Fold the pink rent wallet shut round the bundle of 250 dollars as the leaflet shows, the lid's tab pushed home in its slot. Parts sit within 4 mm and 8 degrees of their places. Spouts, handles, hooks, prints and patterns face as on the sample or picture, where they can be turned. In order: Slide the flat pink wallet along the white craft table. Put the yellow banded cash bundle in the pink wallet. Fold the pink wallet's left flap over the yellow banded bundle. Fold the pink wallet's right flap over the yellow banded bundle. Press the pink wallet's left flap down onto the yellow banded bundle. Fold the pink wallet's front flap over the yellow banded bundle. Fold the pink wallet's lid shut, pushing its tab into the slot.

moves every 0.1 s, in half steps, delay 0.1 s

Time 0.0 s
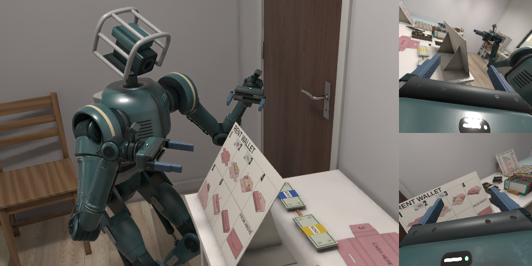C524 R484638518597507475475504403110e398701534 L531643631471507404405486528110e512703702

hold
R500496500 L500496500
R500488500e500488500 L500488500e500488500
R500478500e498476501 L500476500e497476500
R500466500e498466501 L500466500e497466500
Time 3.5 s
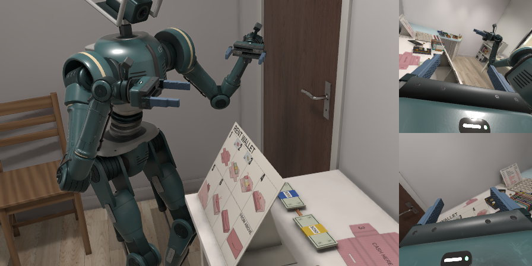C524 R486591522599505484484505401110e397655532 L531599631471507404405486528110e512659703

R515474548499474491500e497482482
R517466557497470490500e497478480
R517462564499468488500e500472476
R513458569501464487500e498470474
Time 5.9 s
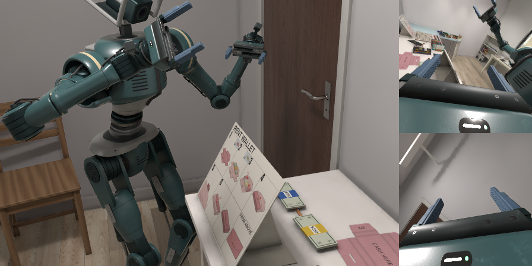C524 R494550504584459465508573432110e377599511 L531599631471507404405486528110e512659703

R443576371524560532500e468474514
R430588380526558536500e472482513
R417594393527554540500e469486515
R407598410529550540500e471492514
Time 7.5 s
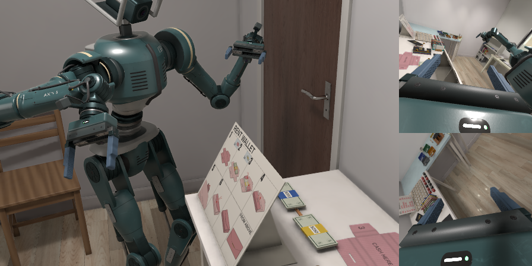C524 R427619465495569428409526531110e358597521 L531599631471507404405486528110e512659703

R484516509510502507500
R492508506
R497504502501500502500
R500500500
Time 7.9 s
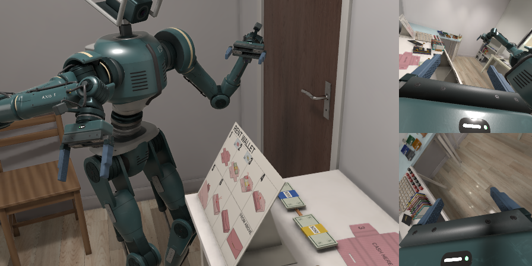C524 R424623467490573432408520534110e358598521 L531599631471507404405486528110e512659703

hold
hold
B500501501
B502504507
B505511518
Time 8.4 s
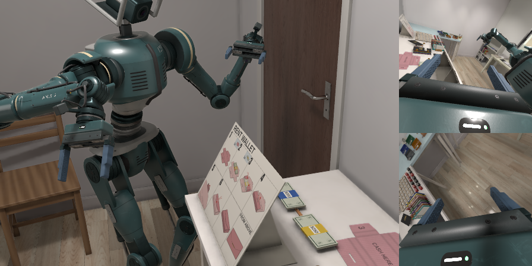C524 R426623467491573432408520533110e359597521 L532599632472507404405486527110e512659704

B508518530
B510525540
B512529547
B513532552
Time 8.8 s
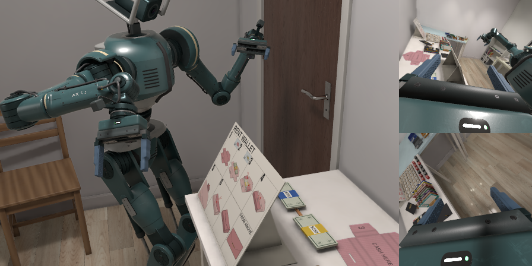C524 R455622474499573432405520522110e383597519 L541599650483507402402486516110e513659719

B513533553
B513532552
B512529548
B510525541
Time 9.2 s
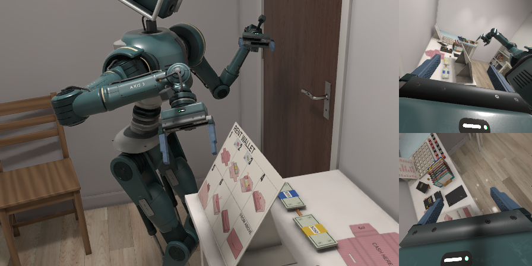C524 R494622489510573432402519507110e415597522 L551599677499506400401486500110e512659740

B508519531
B505512520
B502505509
hold
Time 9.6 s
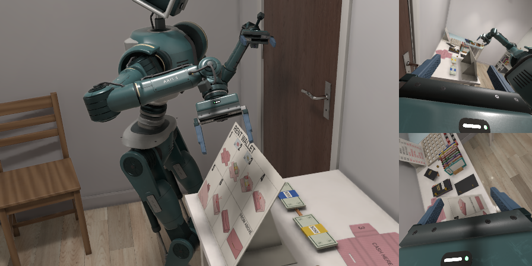C524 R510622498514573433402519500110e429597525 L554599689506506400401486493110e510659749

hold
hold
hold
hold
L499500498
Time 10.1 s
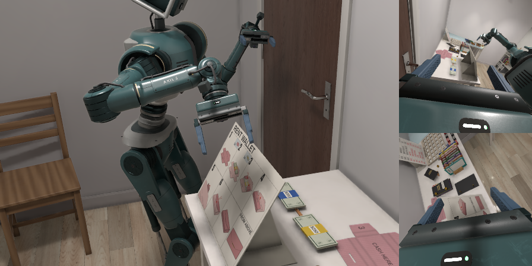C524 R509622497514573433402520500110e428597525 L554599688506507400401486493110e510659749

L502502493501500502500
L507506488501502504500
L509510481504502505500
L509514474504502507500e511502488
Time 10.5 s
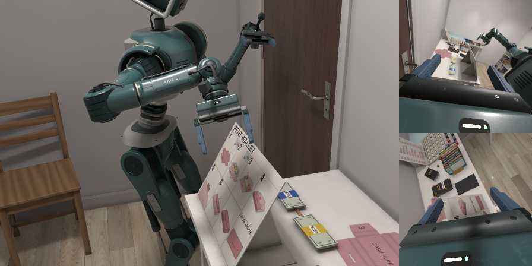C524 R509622497514573433402520500110e428597525 L555601685505508400402483494110e511658749

L512516468505502509500e514504484
L513520459507502510500e516500485
L513524452507502510500e516498485
L512528447510504512500e520500482
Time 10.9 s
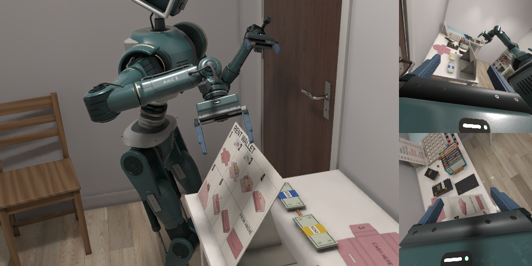C524 R509622497514573433402520500110e428597525 L558605675501514401403476495110e515659745

L510532439512504511500e524498481
L507534431513504511500e523496479
L506538427514504513500e524494476
L501542423516504512500e526494476
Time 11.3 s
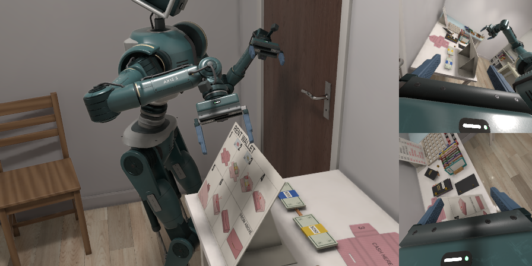C524 R509622497514573433402520500110e428597525 L559613660496524403406467496110e520658740

L496548420519504509500
L489550418521504507500
L485554417523504506500e530490473
L480558416524504504500e532486472
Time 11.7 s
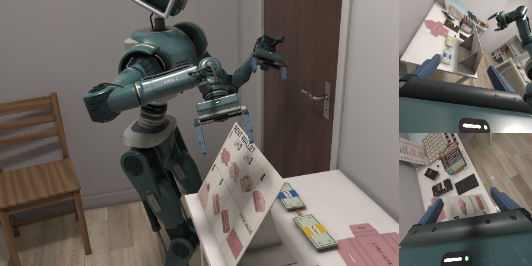C524 R509622497514573433402520500110e428598525 L557623643491537407407463494110e527656734

L475562420525504501500e531484470
L470566423526504497500e529484471
L468570430527504494500e529482471
L465572437529502492500e529482471
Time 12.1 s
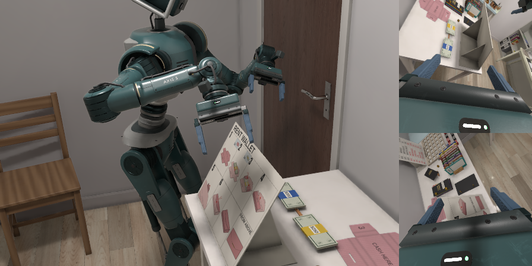C524 R509622497514573433402520500110e428597525 L551638626489555417406466490110e533653727

L463574444528502488500e527480471
L463574452525504485500e526480474
L466576462524504483500e524478474
L468576470524504481500e524478474
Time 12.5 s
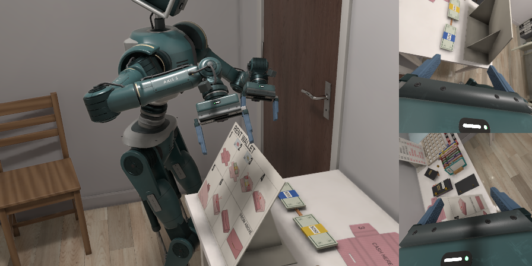C524 R509622497514573433402519500110e428597525 L543654615495571430403479486110e539648721

L471574477521504479500e522476475
L475572486521504479500e521476477
L481568493519506478500e519476478
L485566498516506477500e519478480
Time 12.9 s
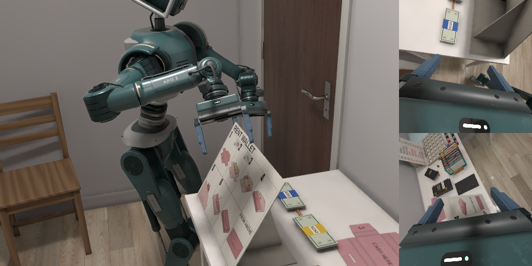C524 R509622497514573433402520500110e428597525 L537673611507582443401500489110e544643716

L488562503516506477500e517478480
L492556509515506479500e516478483
L495552512513506480500e513478486
L499548513511506480500e511480487
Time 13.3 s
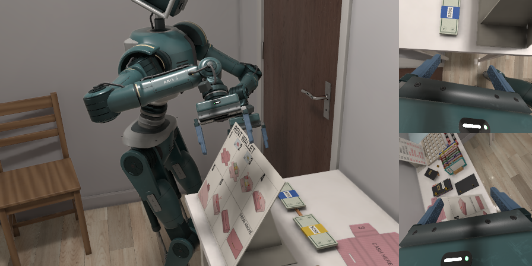C524 R509622497514573433402520500110e428597525 L535684613517586451401516493110e547638712

L502540514510506483500e511482488
L502536516508506483500e510484491
L504530513506506486500e508486491
L505524511505506488500e506488492
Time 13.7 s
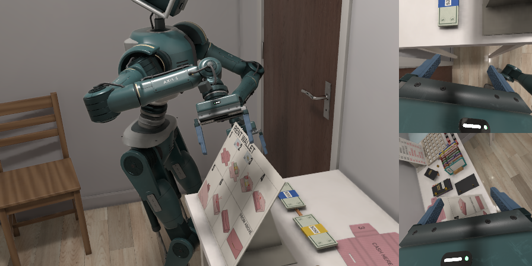C524 R509622497514573433402520500110e428598525 L536693616527585455405530500110e549635710

L503520510505504490500e505490495
L502514508504502493500e503494495
L502510506503502495500e504494499
hold
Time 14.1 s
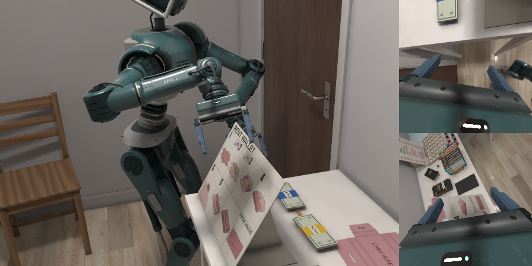C524 R509622497514573433402520500110e428597525 L537695617530585457406535502110e550633708

hold
L500500500
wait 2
B501500503
B508501514
B519503531
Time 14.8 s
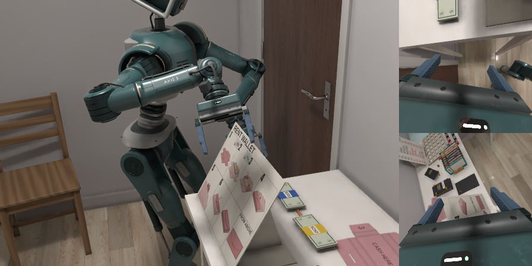C524 R513622498516573433402520499110e432597525 L538695619531585458406535501110e550633710

L504502501 B528505547
B534507557
B537508562
B536508560
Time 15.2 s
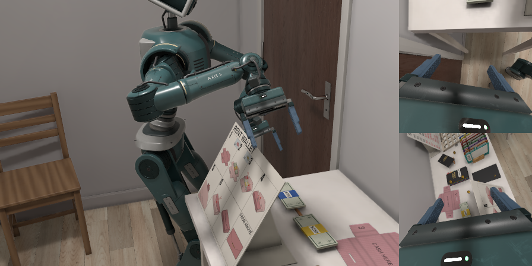C524 R553622510526573437404520482110e469597522 L558696633538585463407535485110e555633724

B531506553
B523504539
B513502522
hold
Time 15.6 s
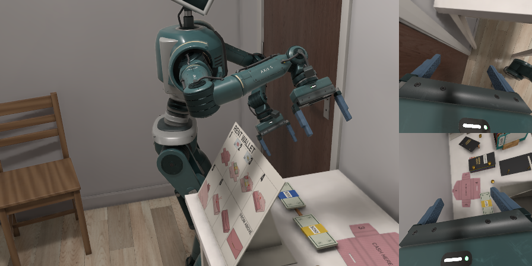C524 R583623523534573440406519471110e497597524 L572696645542585468410534474110e557633736

hold
hold
hold
hold
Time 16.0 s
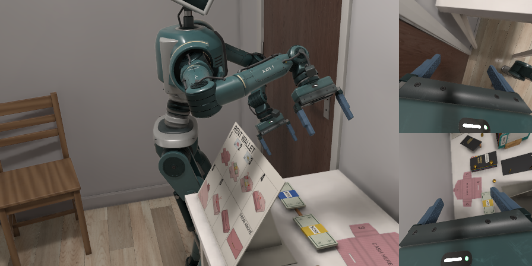C524 R582622522534573441406520471110e496597524 L571696645542585468410535474110e557633736

hold
hold
R512526494500502502500 L500500502500500500460
R526556491500504504495 L500500504500498500460
R536576487502504506500 L502502504500498500460
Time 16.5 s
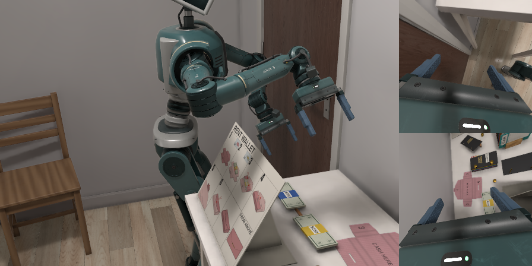C524 R585628521532573440406518472105e499597525 L572696646542585469410535473098e557633736

R540584485502504508497 L502500500500500500460
R542588485502506508500 L500500500500500500461
R542588485502506506497
R540588485500506506500
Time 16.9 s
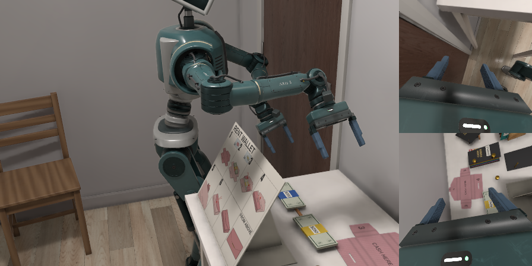C524 R593645518526576440404513476099e510596526 L572696646542585469410535473066e557633736

R540588485500506508497e563502520
R542588485502504508500e567504524
R542588485502504506497e569512528
R542588485502506506500
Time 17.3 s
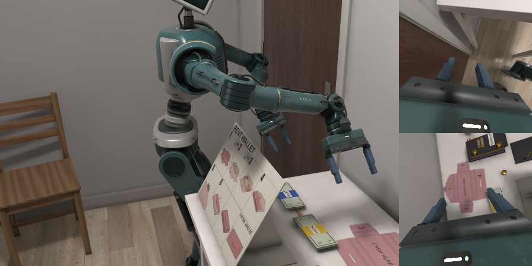C524 R602665515519577439402508480093e525598532 L572696646542585469410535473050e557633736

R542588485502506506497
R542588485502504506500
R540584487502504508500
R532570489502504506500
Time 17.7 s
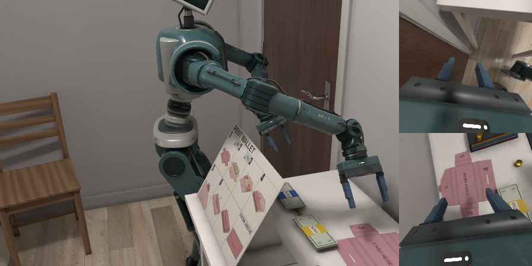C524 R611684511512578439401503484090e540607542 L572696646542585469410535473050e557633736

R524552493500504504500
R514526496
R506508500500500500497
hold
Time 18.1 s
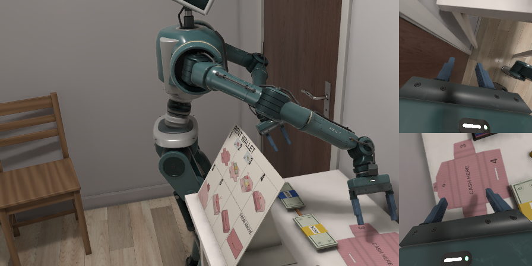C524 R615694510508579439401500487089e546613549 L572696646542585469410535473050e557633736

hold
hold
hold
R492520494
R484544490500502500500
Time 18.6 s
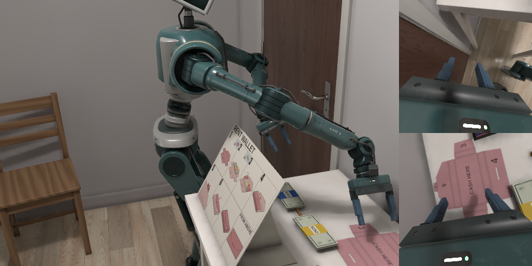C524 R615695509508579439401500486087e546614549 L572696646542585469410535473050e557633736

R484556490
R486554492500502500500
R490544494
R498530500
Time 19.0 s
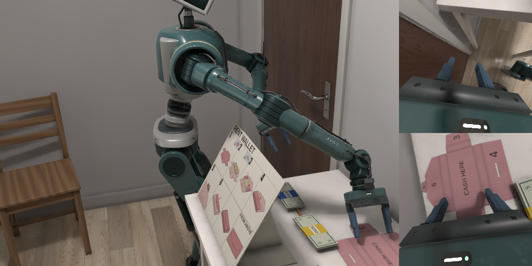C524 R612707507507579439401500488087e546621552 L572696646542585469410535473050e557633736

R500516506
R498516514
R497516526504498498500e500488494
R495516538506496500500e498486492
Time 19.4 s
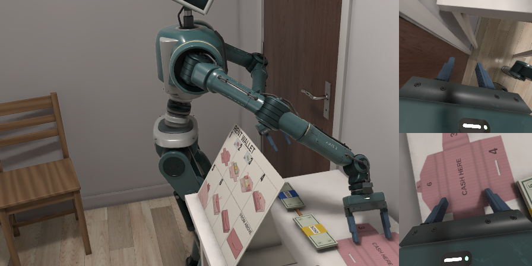C524 R611707508507578438401499487087e547620552 L572696646542585469410535473050e557633736

R495516548506496500500
R495516550504496498500
R494516554506496498500
R492516558506496500500
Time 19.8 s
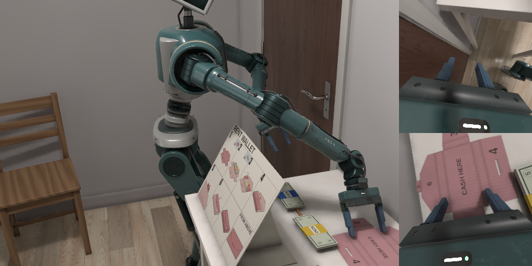C524 R611707517509578438401499484087e546618550 L572696646542585469410535473050e557633736

R490516560506498500500
R490516562508498500500
R488516566508498500500
R484516568508498500500
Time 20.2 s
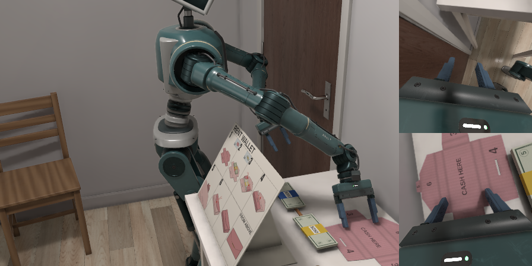C524 R609707529510579440402499482087e546616550 L572696646542585469410535473050e557633736

R484516570510498500500e504494502
R482516572510500500500
R482516574508500500500
R482516574510500500500
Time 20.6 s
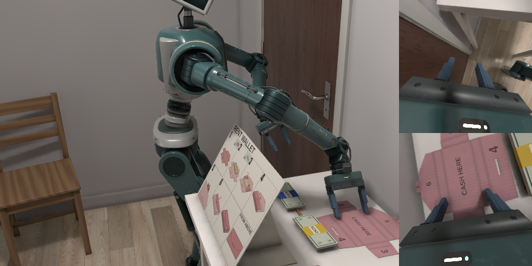C524 R606707543511581442402500481087e548615551 L572696646542585469410535473050e557633736

R480516571510500500500
R480516571510500500500
R480516571
R482516572510502500500e513506518
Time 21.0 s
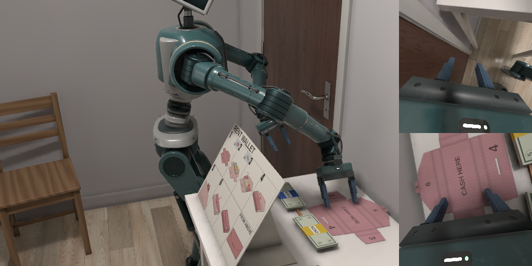C524 R603707558511583445402500480087e549615553 L572696646542585469410535473050e557633736

R482516572510500502500e515504520
R480516571510500502500
R478514571508500500500
R480514571508500500500
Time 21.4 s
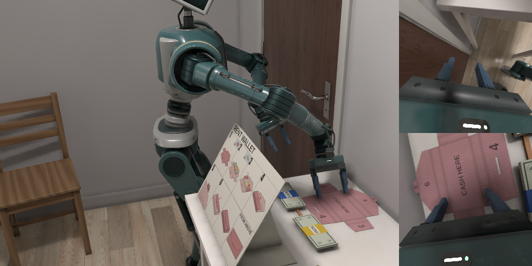C524 R600707573510585449402500481087e553616558 L572696646542585469410535473050e557633736

R482514570508500502500
R480514569508500500500
R482514564508500500500
R484514554508500502500
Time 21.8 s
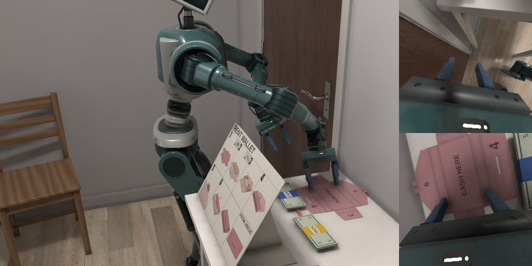C524 R596707587510587451402500480087e556618563 L572696646542585469410535473050e557633736

R489514534
hold
hold
R496514516502500500500e506502512
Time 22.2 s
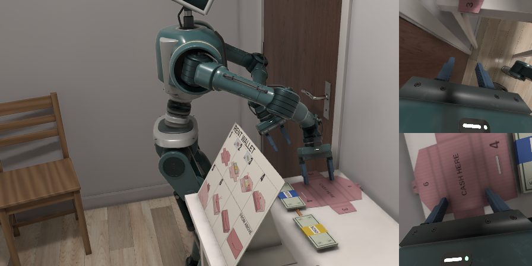C524 R595707592509588453402500481087e556619565 L572696646542585469410535473050e557633736

R495512526500500500500
R493512530
R491512530502502500500
R491512532
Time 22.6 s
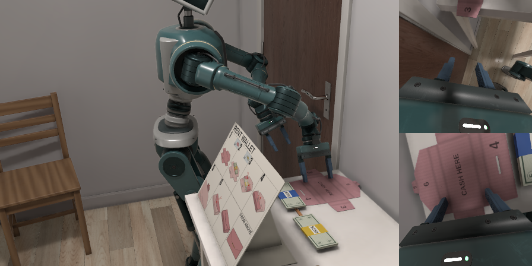C524 R595707597509587451402500481087e559619569 L572696646542585469410535473050e557633736

R491512534
R491512532
R491510530
R493500518
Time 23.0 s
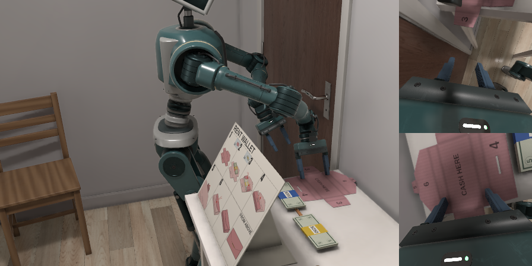C524 R593707604509587452402500481087e560620573 L572696646542585469410535473050e557633736

R496482506
R498454496
R496436486502500500500
R489446456504500502500e482456441
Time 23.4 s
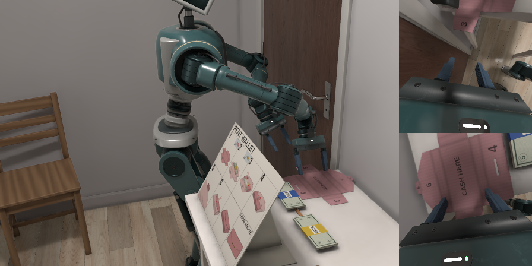C524 R592699604509588453402500481087e559616569 L572696646542585469410535473050e557633736

R480464423508500504500e464460421
R475478407510498506500
R473484401508498506500
R473488401508498506500
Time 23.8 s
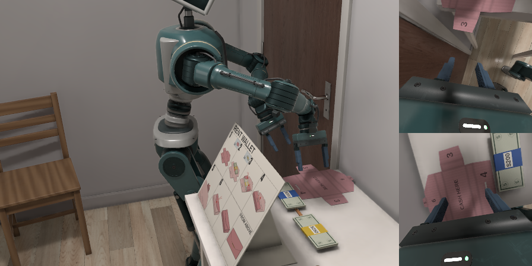C524 R588693588506591458402498480087e549608551 L572696646542585469410535473050e557633736

R475488403508498506500
R475486403508498506500
R475486401510498506500
R475488401510500504500
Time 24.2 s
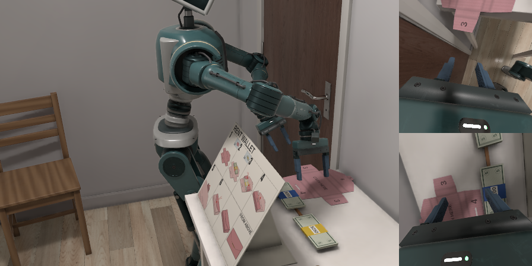C524 R582690566502593464403494478087e531604536 L572696646542585469410535473050e557633736

R475488403508500504500
R475486403508498506500
R475488401508498506500
R475494401508498504500
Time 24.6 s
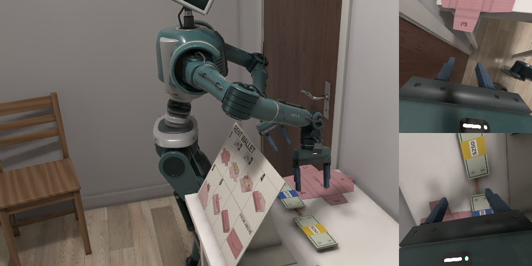C524 R576687541498596472403491477087e515602528 L572696646542585469410535473050e557633736

R477504407508498504500
R484524438506498504500
R493540470504498504500
R498532490502500502500
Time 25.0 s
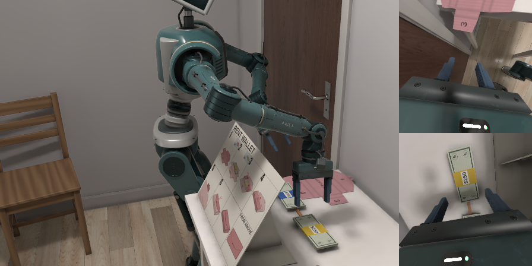C524 R572690527496597477404490475087e509602526 L572696646542585469410535473050e557633736

hold
hold
hold
hold
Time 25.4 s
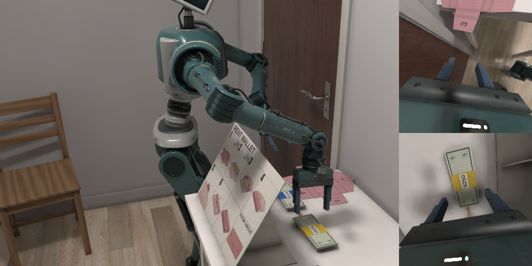C524 R572693527495597477404489476087e510603527 L572696646542585469410535473050e557633736

Re506490500
hold
Re508484502 Le502500500
hold
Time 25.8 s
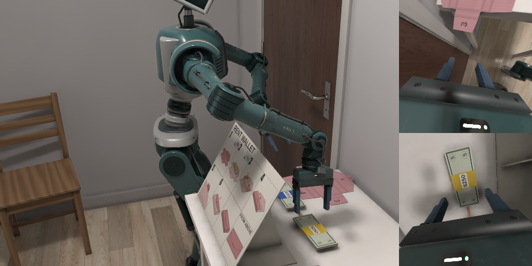C524 R572693527495597477404489476087e511600527 L572696646542585469410535473050e557633736

Re510482502 Le502498500
R498502502e512480506
Re512480504 Le500500500
Re516480506
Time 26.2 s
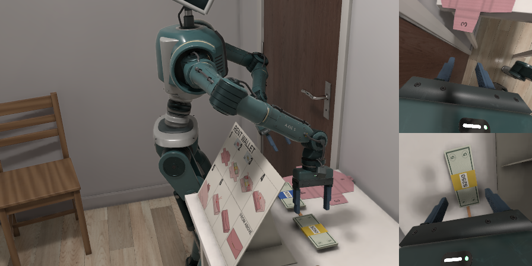C524 R572693527495597477404489476087e514597527 L572696646542585469410535473050e557632736

hold
Re504490502
hold
hold
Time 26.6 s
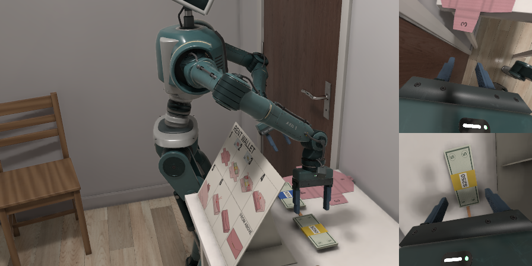C524 R572693527495597477404489476087e515594528 L572696646542585469410535473050e557632736

hold
R498520494
R498538488500500500497e512516502
R498544488e514524502
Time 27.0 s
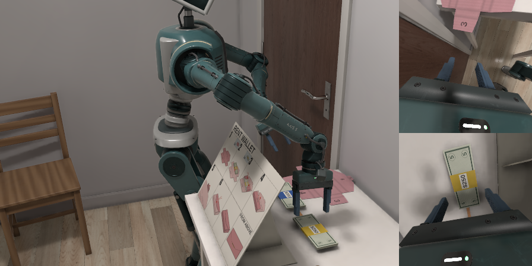C524 R571698525495597477404489476084e517596528 L572696646542585469410535473050e557633736

R498540490500500500496e510520502
R498532492500500500496e508518502 Le500502500
R498522494
R500512496
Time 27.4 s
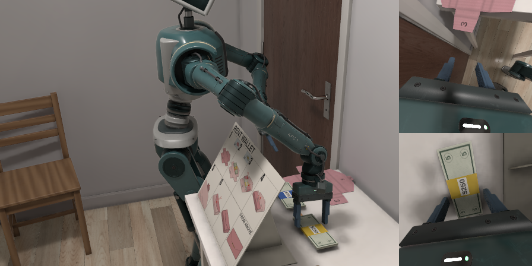C524 R571704524495597477404489476080e519600529 L572696646542585469410535473050e557633736

hold
hold
R500500502500500498496
hold
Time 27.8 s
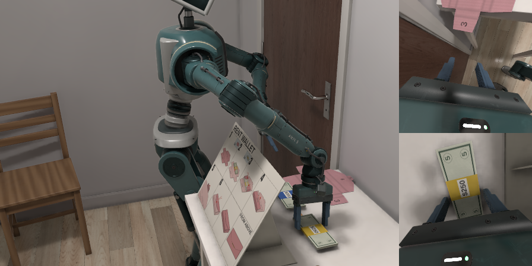C524 R571705524495597477404490476076e519600529 L572696646542585469410535473050e557633736

R500500500500500500496
hold
R500500500500500500496
hold
